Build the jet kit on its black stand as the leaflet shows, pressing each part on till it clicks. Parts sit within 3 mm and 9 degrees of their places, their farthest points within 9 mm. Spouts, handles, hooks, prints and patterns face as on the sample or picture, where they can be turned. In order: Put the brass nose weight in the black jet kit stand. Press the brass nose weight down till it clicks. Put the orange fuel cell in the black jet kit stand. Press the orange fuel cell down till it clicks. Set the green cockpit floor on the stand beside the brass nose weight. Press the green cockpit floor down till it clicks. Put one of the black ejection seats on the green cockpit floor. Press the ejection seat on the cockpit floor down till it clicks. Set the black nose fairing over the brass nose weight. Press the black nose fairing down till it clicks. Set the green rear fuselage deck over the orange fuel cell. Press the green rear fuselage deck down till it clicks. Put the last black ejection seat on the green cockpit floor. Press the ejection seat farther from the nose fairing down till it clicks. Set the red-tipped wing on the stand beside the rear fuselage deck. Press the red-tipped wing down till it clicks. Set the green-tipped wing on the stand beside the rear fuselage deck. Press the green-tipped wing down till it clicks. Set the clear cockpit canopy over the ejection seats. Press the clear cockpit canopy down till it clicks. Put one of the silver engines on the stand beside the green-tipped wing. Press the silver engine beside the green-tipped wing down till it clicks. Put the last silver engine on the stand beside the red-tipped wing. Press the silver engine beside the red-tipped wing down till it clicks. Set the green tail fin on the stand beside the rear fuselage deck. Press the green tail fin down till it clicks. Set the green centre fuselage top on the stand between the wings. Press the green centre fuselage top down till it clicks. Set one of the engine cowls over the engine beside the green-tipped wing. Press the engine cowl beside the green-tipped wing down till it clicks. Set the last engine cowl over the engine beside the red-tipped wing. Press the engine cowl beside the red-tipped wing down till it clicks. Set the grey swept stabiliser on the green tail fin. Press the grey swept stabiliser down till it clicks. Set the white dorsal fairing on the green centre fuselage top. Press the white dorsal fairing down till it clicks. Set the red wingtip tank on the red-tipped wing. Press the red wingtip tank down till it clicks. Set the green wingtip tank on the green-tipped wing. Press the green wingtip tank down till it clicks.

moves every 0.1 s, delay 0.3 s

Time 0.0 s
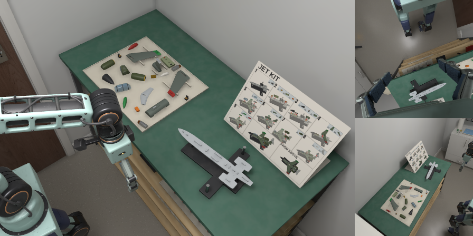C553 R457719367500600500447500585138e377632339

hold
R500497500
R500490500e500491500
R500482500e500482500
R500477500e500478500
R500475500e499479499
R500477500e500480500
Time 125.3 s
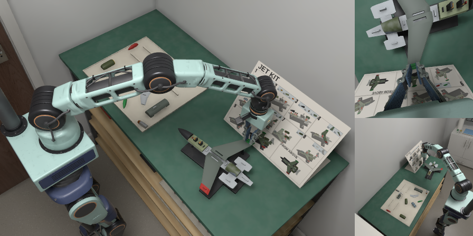C553 R568773431500600500427501568015e485676421

R500506501500501500500
R500509500
R500508500500501500500
R500506500
R500503500
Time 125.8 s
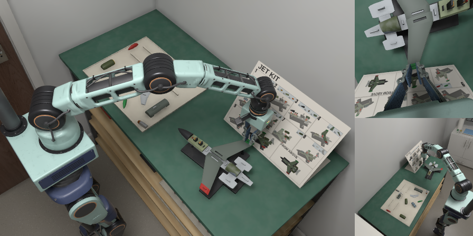C553 R568775431501600500427501569015e485677421

hold
hold
R500500500
hold
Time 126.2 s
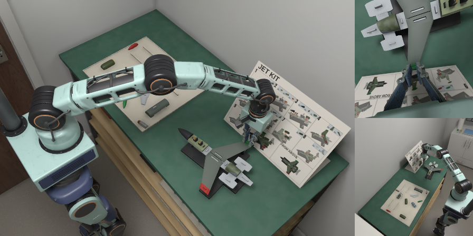C553 R568777431500600500428501569015e486678421

hold
R500501500500500500507
hold
R500500500
hold
R500498500
R500495500
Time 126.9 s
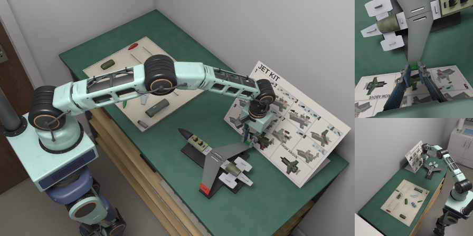C553 R568777431500600500428501569023e486678421

R497491498500500499500
R491486496500500498500
R483486492501500495500
R473490488501500492500
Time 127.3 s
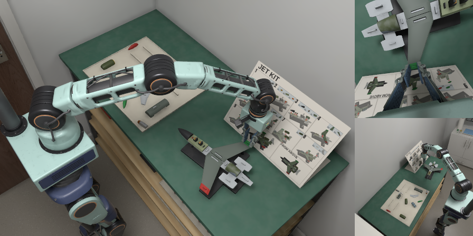C553 R568776431501600500428501569023e486678421

R466493485501500491500
R462496483501500490500
R458502481501500490500
R461507483501500491500
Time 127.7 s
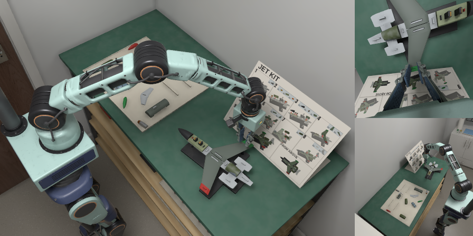C553 R561771428508600501428505569023e478661419

R474511489501500494500
R487512495
R496507498500500500500
R499502500
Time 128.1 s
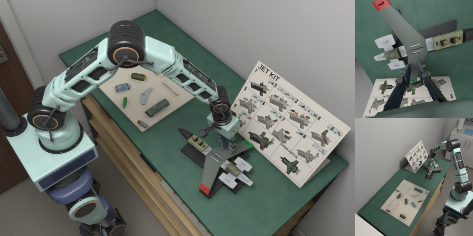C553 R544771421524597502429516569023e465643414

hold
hold
hold
R500501500500500500477
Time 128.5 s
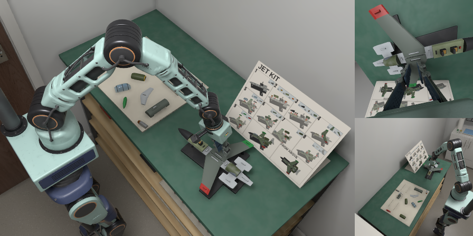C553 R541774419527596503430517569023e465642413

R500503500
R500504500
R500503500
R500502500
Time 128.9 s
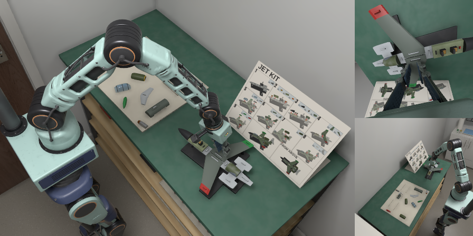C553 R541774419526596503430517569020e465642413

R500503500
R500507501
R500511501
R500512500
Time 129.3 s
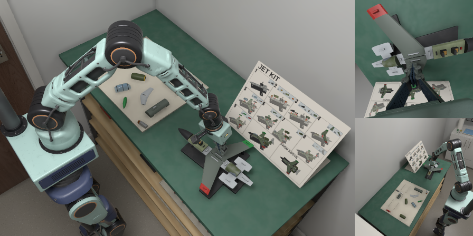C553 R541776419526596503430517569000e465643413

R500518500
R500522500
R500525500
R500525500
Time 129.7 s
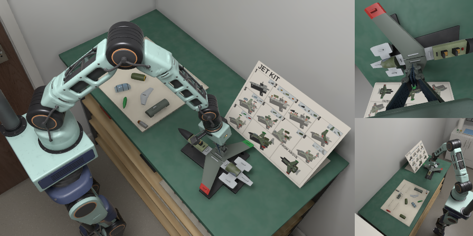C553 R541777419527596503430518569000e467644413

R500524500
R500517500
R500510500
R500506500
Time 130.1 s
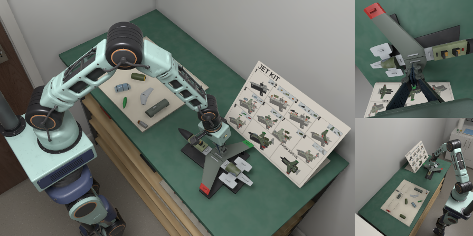C553 R541778419527596503430518569000e467644413

R500502500
R500501500
hold
hold
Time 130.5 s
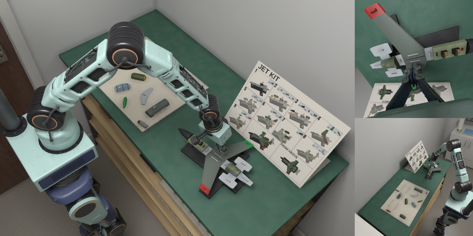C553 R541777419526596503430517569000e466644413

R500498500500500500512
R500493500
R499484502500498500500
R494478506500495501500
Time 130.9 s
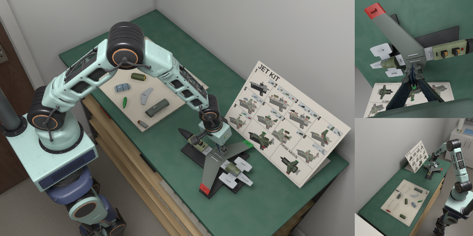C553 R541777419526596503430517569000e466644413

R479477519499488502500
R464479532498481503500
R455487541498474503500
R451496545498470504500
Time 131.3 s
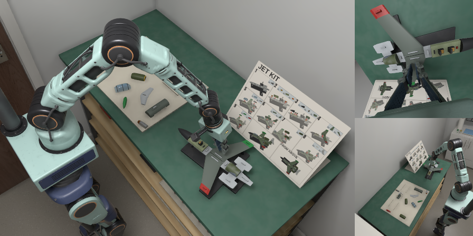C553 R540771421526597504427517567012e463640413

R450503546497466504500
R450506546496463504500
R450508545495461504500
R451509544495461503500
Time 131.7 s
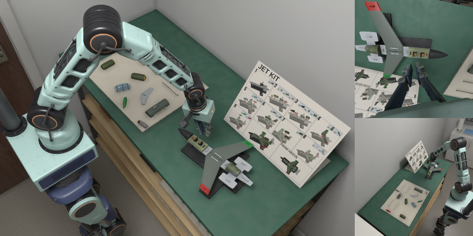C553 R521765437519598508408515536012e453632414

R453510543495461502500
R454510542495461501500
R455511541494461500500
R454511541494461499500
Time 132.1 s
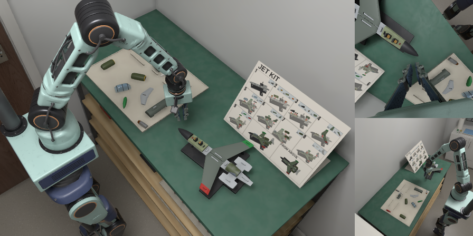C553 R500769456510599509403511479012e450630420

R454512541495462499500
R452512543496461498500
R452512544496461497500
R451512545497463496500
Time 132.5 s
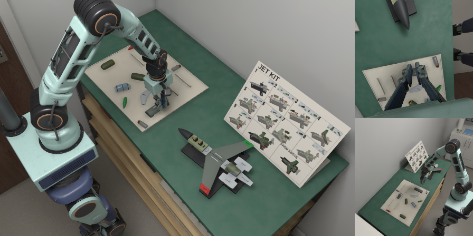C553 R480773474506600504432507427012e448631431

R451512545498466496500
R451512545498469497500
R455511541499474497500
R461510535500480498500
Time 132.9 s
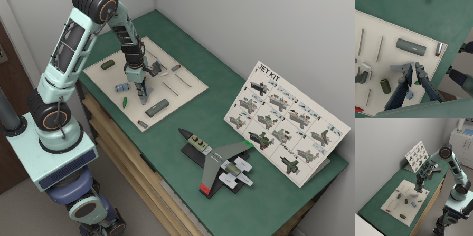C553 R459778493509600501483503401012e444634447

R471507526500487499500
R481505518500492499500
R492502508
R498500502501499500500
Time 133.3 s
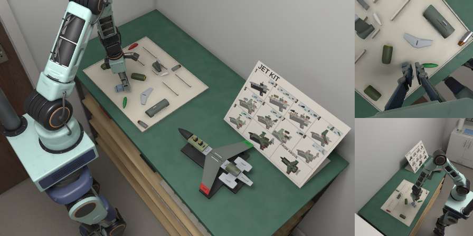C553 R440783511513599503523500403012e436640463

hold
hold
hold
R500502500500500500527
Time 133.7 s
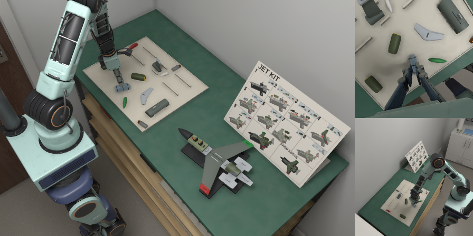C553 R435784516514599504531500405012e434642467

R500505500
R501507501
R501509501
R500511501
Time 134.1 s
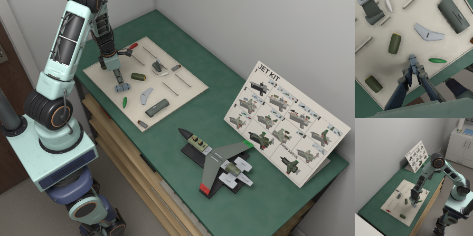C553 R435785516514599504531500405015e434642467

R500513500
R500511500
R501506500
R500502500
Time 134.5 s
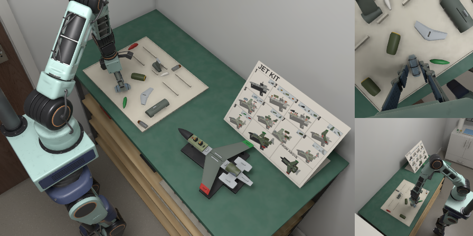C553 R435789516514599504531500405039e434644470

hold
hold
hold
R500500500500500500488
hold
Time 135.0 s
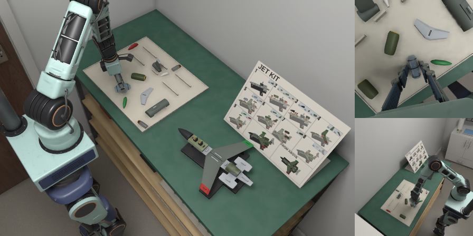C553 R435792516514599504531500405039e434646472

hold
hold
R500499500
R500496500
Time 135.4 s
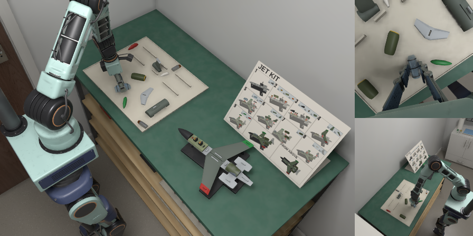C553 R435792516514599504531500405030e434646472

R501491499500501500500
R502484498500504500500
R510479491500512500500
R521476479500523500500
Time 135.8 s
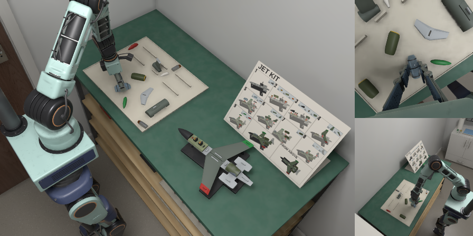C553 R435790516514599504531500405030e434646471

R529478470500533501500
R532483468500538501500
R531488469499539500500
R528490472499539500500
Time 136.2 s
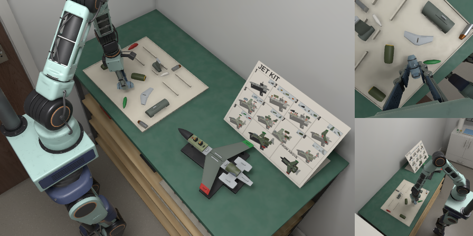C553 R441781510515599501506501400030e434640464

R526491473499539500500
R526493473499539500500
R525494475499539500500
R524494476500539500500
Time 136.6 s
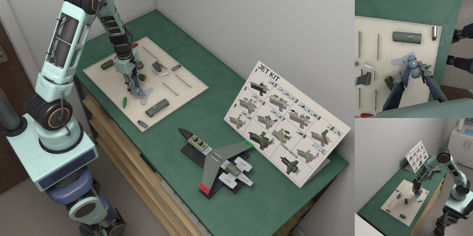C553 R454776497512599493449500414030e436634455

R524495476500538499500
R523495477499538499500
R523495477499539500500
R523496477500539500500
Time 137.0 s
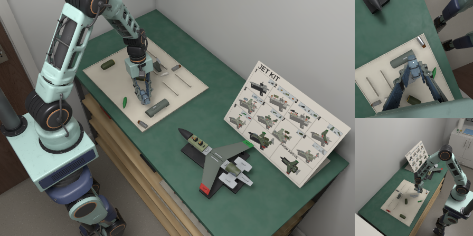C553 R465773485506599488409500458030e438633450

R523496477500539500500
R523496477500539500500
R523496477499539500500
R523496477499539500500
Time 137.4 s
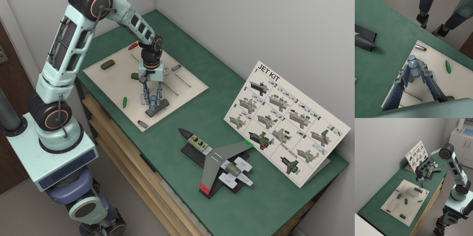C553 R475771475498599486401500516030e441632446

R523496478500538499500
R523496476500538499500
R524496476500539500500
R524497475500539500500
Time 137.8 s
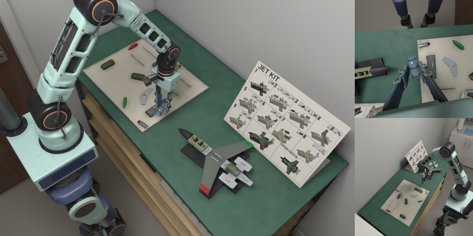C553 R485769466490599490427500568030e445633442

R526497475500538500500
R526497474500538500500
R528497472499538499500
R531497469499539499500
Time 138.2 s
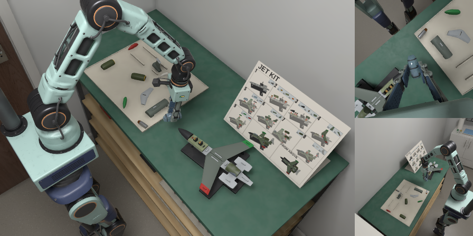C553 R495768455486599497478500598030e449634438

R532498469500538500500
R533499468500534500500
R528502472500527499500
R520505480500518499500
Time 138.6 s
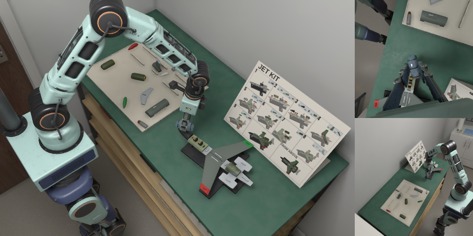C553 R508766442487599505536500593030e454636434

R511506489500510499500
hold
hold
hold
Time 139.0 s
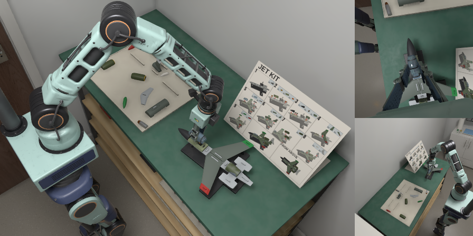C553 R518768432490599510567500574030e460640430

R500500500
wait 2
R500503500
R501506500500500501500
R501510500
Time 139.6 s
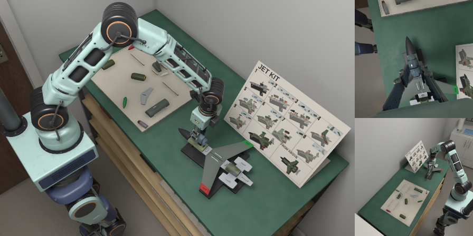C553 R519768431491599510568499573030e461641430

R500513500
R499513500
R500509500
R500505500
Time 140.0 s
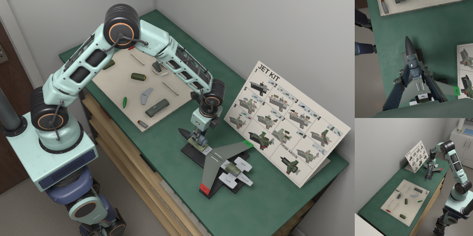C553 R519770431490599509568500573030e463643430

R500503500
R500502500
hold
hold
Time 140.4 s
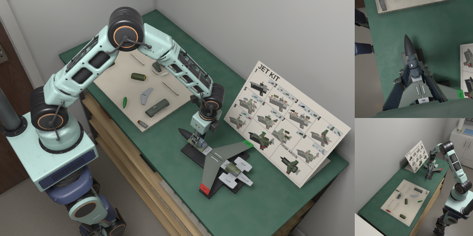C553 R519775431490599509568500573030e465645431

R500500500500500500507
hold
hold
hold
R500499500
